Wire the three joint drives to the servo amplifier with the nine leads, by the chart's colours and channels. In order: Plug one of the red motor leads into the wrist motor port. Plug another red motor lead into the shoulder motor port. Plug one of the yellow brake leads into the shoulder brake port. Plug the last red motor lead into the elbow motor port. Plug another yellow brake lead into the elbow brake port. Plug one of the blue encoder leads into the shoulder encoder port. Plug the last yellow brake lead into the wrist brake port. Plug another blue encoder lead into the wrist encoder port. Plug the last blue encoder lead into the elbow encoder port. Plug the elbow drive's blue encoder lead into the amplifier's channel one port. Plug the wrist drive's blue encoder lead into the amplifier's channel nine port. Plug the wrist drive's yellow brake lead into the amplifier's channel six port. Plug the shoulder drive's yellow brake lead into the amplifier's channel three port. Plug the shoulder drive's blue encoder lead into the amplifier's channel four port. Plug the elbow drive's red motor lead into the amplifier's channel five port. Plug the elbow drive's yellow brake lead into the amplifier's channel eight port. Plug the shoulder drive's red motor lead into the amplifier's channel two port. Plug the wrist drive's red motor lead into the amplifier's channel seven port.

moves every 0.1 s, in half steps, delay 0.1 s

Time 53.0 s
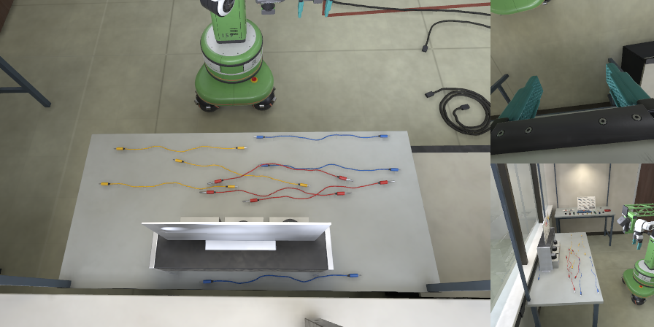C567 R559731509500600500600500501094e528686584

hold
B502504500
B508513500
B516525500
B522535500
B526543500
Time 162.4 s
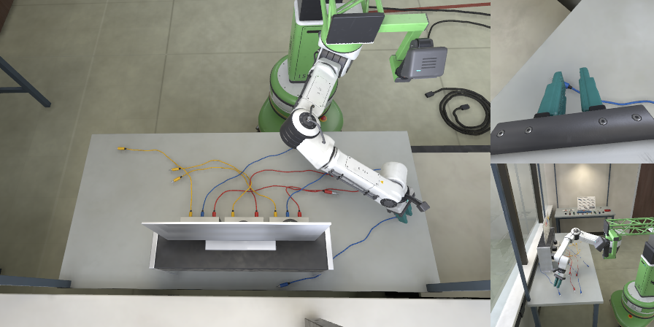C567 R630778314546582466441500419024e532702364

R487496503500442500500
R486496505500442500500
R486496505500442500500
R484494506500442500500
R484496506500442500500
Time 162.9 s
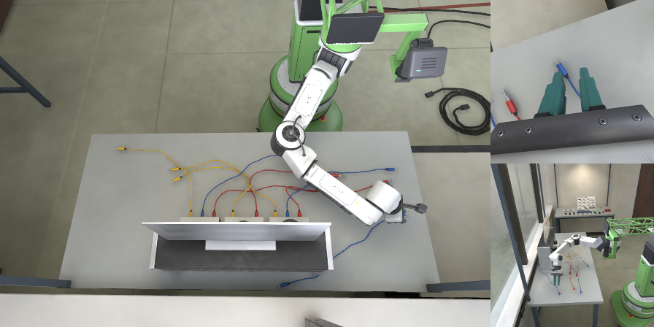C567 R626777315557582494490500401024e525722365

R487508506500444500500
R493524507500450500500
R500536506500468500500
R504540504500486500500
R503528503
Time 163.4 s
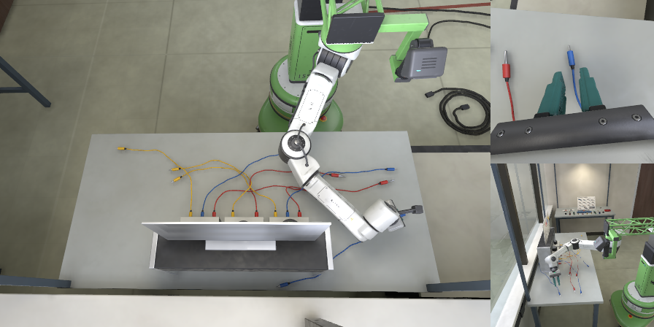C567 R624782317555582518530500405024e531731363

hold
R500500500
hold
R503500500
R510504502
R521512506
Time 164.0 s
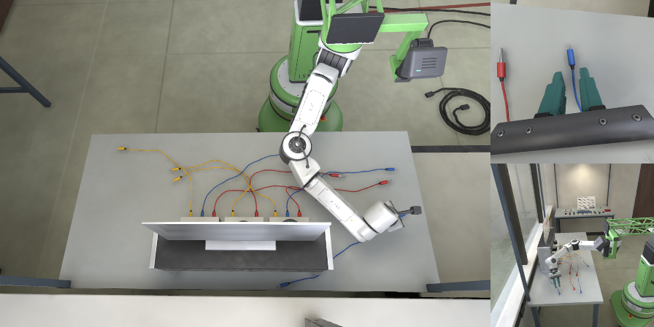C567 R625785317555582518531500405024e532733362

R533520511
R540526512
R533528511
R522528507
R514522504
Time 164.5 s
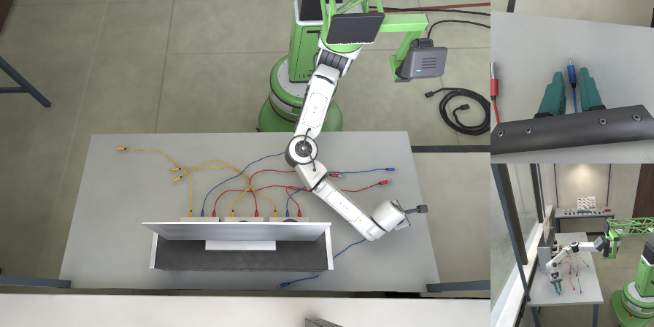C567 R633791320554582518531500405024e537736361

R508516503
R504508502
hold
R500500500499500499476
hold
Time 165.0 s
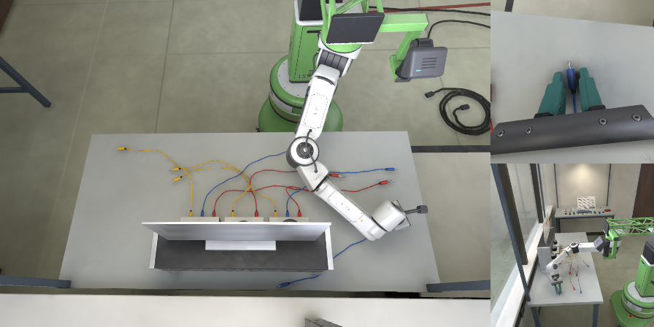C567 R635794320555582518531500405023e538738361

hold
hold
hold
hold
hold
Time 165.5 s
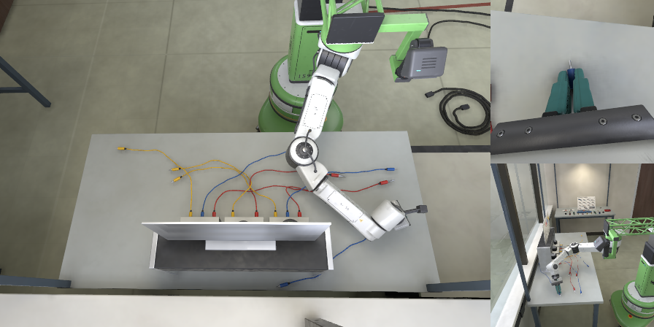C567 R635794320555582518531500405010e538738361

hold
R501476507
R502450514500502500500
R502430520500516500500
R504426520500532500500
R506438516500544500500
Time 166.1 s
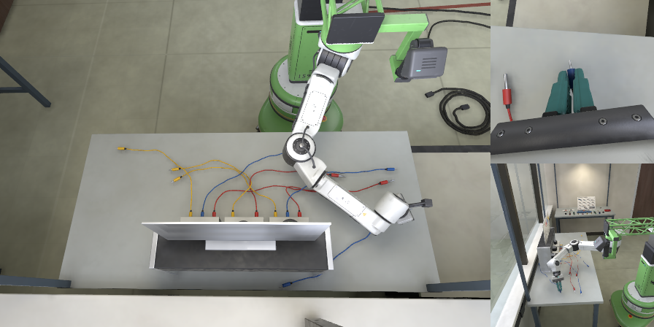C567 R635785322556582515526500403010e534733361

R508456509500550500500
R508466506500552500500
R508466506501552499500
R510462505501554499500
R512456505500554500500e525384507
